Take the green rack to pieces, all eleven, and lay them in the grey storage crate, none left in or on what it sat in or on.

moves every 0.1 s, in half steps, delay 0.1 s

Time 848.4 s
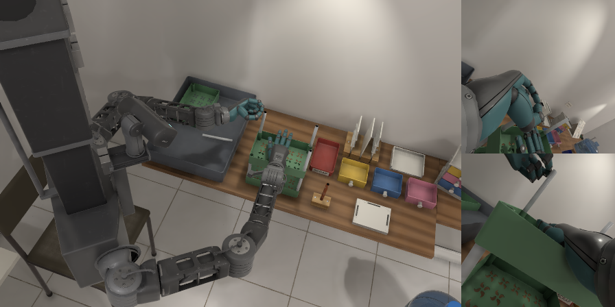C552 R566847517516584552526445579030t555604575i527644597m505653602r482644598e521803390 L546804534594505465465499406000t517464606i520444608m507457568r490459561e409821554

R496544493i500496502 L484508513501528501500i498494500
R494550491494500500500i499493505 L494508511501532501500i499499500
R494550491i499495503 L503510509500534503500
Ri499496502 L504506510500534500500
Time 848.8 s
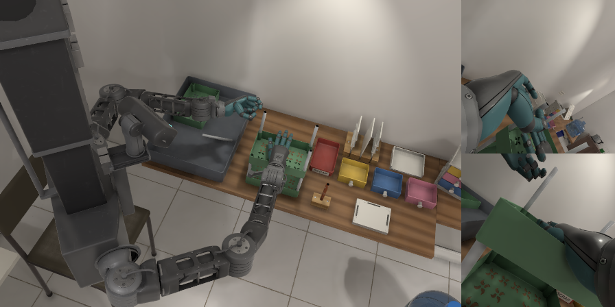C552 R567848516517585550526447581030t555604575i528643596m505654601r482645597e521802391 L544806536585506447447499415015t517474606i517432608m507457574r490460566e402816556

R492546494m499499501r500499501 L503506509500528500500t500500501
Ri499497503 L501504504500520500500t500499501i500501500
Ri498497504m499498502r500498503 L501504504501518501500
Rm499497503 L500504506501516501500
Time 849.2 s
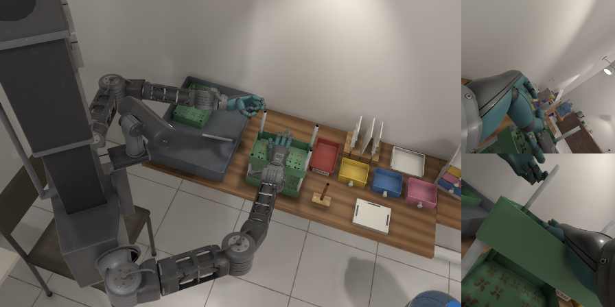C552 R567848516518586549526448581030t555604575i528643594m505655600r482646595e521802391 L544807537572506431431500428015t518474607i517432608m507457574r490460566e403805558

Ri498497505r500497504 L499502507500512500500
Rr500496505e497528494 L499508501500508503500e510468499
Ri498496505m499498503 Le507478499
Ri498496506m499497503r500496505
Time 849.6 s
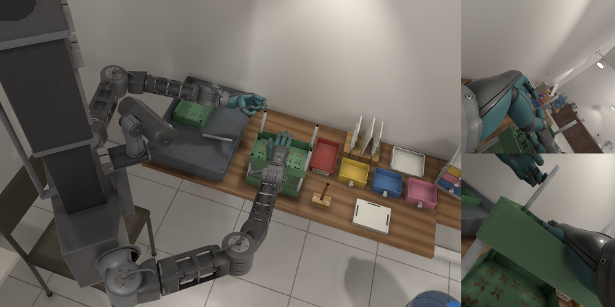C552 R567848516518585549526448581030t555604575i527644594m504653601r482647595e521802391 L545808538565506424424499435014t518474607i517433608m507457574r490460566e405795558

Rm500498503r500495505
Ri498495506
hold
Ri498494507
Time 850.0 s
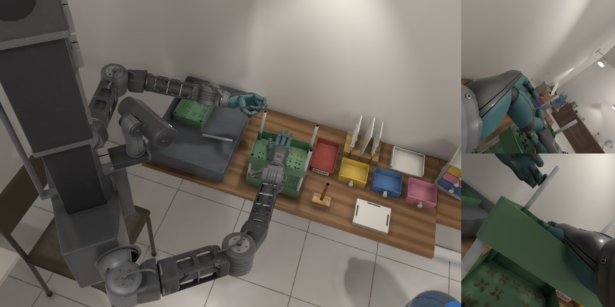C552 R567848516518585549526448581031t555604575i527645595m504654601r482645597e521802391 L545807538565507424424499435014t518474607i517433608m507457574r490460566e405794558

Rm500498502r501497504 L496502496
Ri499494507
Ri499494508r501497503
Ri499493508m500498502
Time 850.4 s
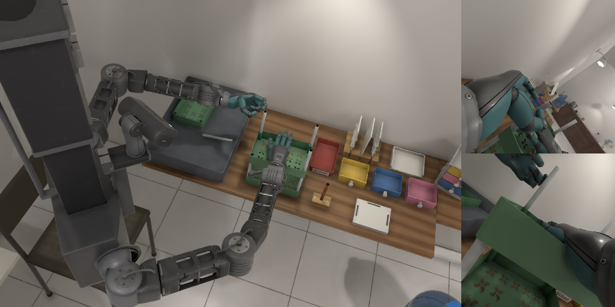C552 R567848516518585550526447581030t555604575i527645595m504653602r482645597e521802391 L545807538565507424424499435014t518474607i517433608m507457574r490460566e405794558

Rm500498502
Ri499493508r500497504 L499502499
Ri499493508r500497504 L501504493
Ri499492509r500497503 L506504486
Rr500497503 L513504479
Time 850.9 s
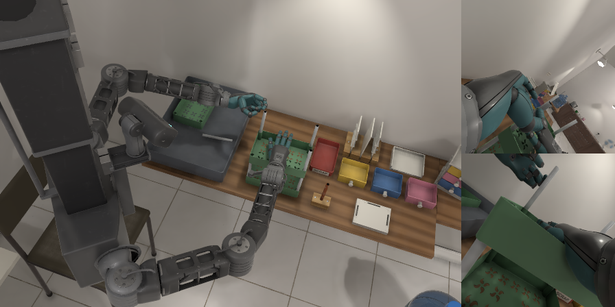C552 R567848516518585550526447581030t555604575i527645595m504652603r482645598e521802391 L545808537565507424424499435014t518474607i517433608m507457574r490460566e406794558

L517504478500500503500
L514506480
L509502486
Ri499491509
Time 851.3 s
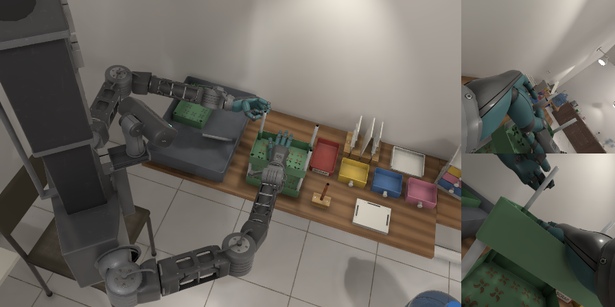C552 R567848516518585550526447581030t555604575i527645595m504652603r482644598e521802391 L549808533564508424424499435014t518474607i517433608m507457574r490460566e409796558

Ri499491510m500500501
Ri499491510 Li500502500
Ri499491510m500500501 Lt500496500i501505500
Ri499491510m500498502 Lt500495500i501505500
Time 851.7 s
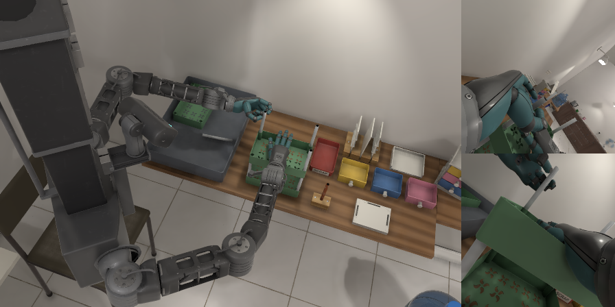C552 R567848516518585550526447581031t555604575i527645596m504654601r482644598e521802391 L550808533565508424424499435013t518473607i517433608m507457574r490460566e410796558

Ri499491509m500496504 Li501505500
Rm500495505 Li500505500
Rm500497502 Lt500498500i500505500
Ri499492508m500494506r500499501 Lt500503500i500505500
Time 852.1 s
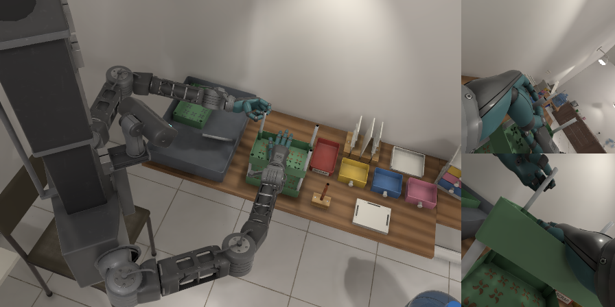C552 R567847517518584551526446580030t555604575i527643598m504654601r482643599e521803391 L550808533565508424424499435005t518469607i518440608m507457574r490460566e410796558

Rm500498501r500500501 Li501505500
Rm500494506 Lt500500499i500501499
Ri498493507m500498501r500501500 L497502497t500495498i500503498m500500499r500500499
Rm500494505 Lt501492497i501504497m500500497r500500497
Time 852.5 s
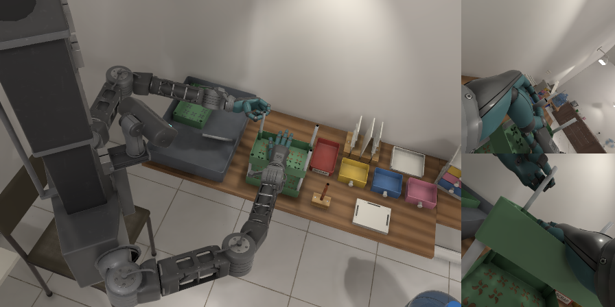C552 R567847517518584551526446580029t555604575i527642598m504654602r482645598e521803391 L550808533565508424424498435004t518470607i519444608m507457574r490460566e410796558

Ri498494507m500498500r500500501 Lt500492497i501506496
Rm500494504r501499502 Li501507496m500500497r500500497
Ri499494507m500498498r501499501 Lt500494498m500500497r500500497
Rm500501497r500499501 Lm500500497
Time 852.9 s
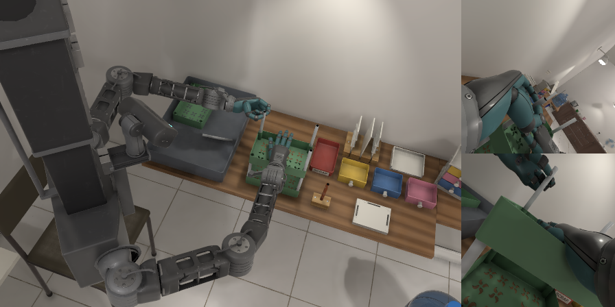C552 R567847517518585550526447580029t555604575i527644596m504651604r482646597e521802391 L550808533565508424424498435001t518466606i519444607m507457571r490460563e410796558

Rm500503497 Lm500500497r500500497
Rm500503500r500497503
Lm500500497r500499497
Rm500500501r500497503 Lt501489494i502512493m500500497
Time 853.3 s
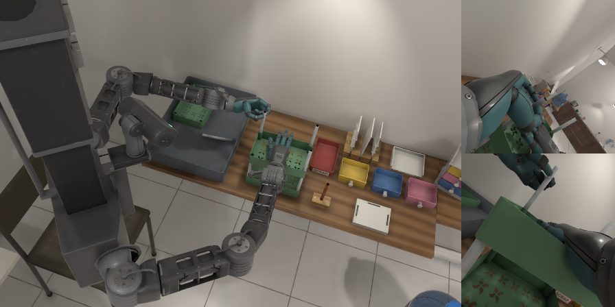C552 R567847517518584550526446580030t555604575i527645596m504653601r482647596e521802391 L550808533565508424424498435001t518466606i519444607m507456567r490460559e410796558

Ri498491508r500498502 L496502499t502483490i504517489
Rr500496503 L496500499m500499498r500499499
Rr500497502 L496496499t502482490i502517489
Rr500496503 L496494499r500499499
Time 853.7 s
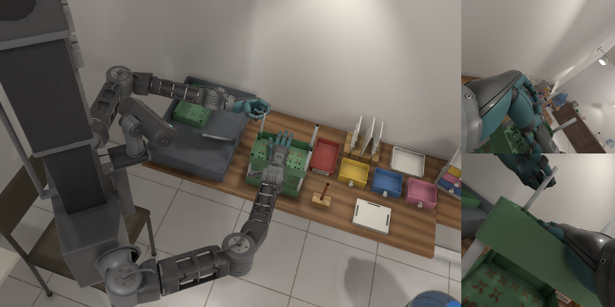C552 R567847517518584551526446580029t555604575i526642597m504653602r482646596e521802391 L550808533565508424424498435000t517465606i519445608m507456564r490458557e410796558

Rr500497501 L496492499m500499499r499499499
Ri499494506r500497502 L499490499
Ri499494507r500499499 L499488499
Ri499494507r500500498 L497488497
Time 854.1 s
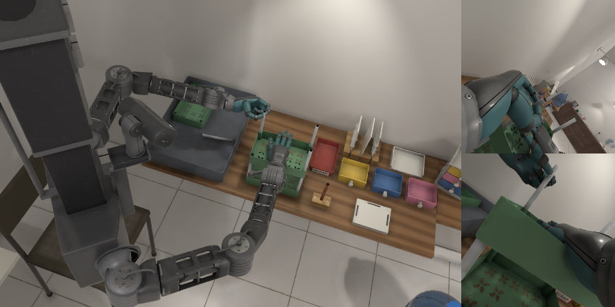C552 R567848516518585550526447581030t555604575i526643596m504654602r483645597e521802391 L549807533565508424424498435000t516465606i519445608m507455563r489457556e410795558

Rr499501497 L497488497
Ri499492509r500500501 L499486499
Rm500499502r500501500 L499486499
Ri500491510m500498502r500501501 L497488497
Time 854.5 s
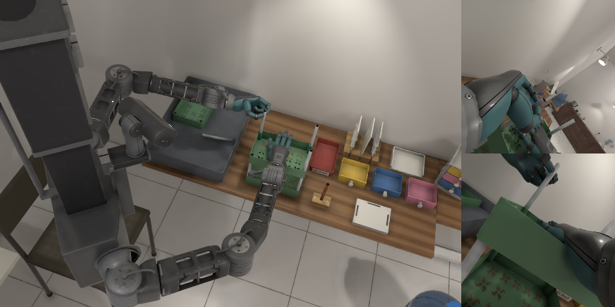C552 R567848516517586549527448581031t555604575i526645594m504654600r482645594e521802391 L550806533565508424424498435000t515465606i519445608m507455563r489457556e410794558

Rm501497503r500501499 L497490497t506483490i504518487
Rm501498503r500499503 L497488500
Ri500491511m501498503r500499502 L499486499
Ri501490511 L497482497
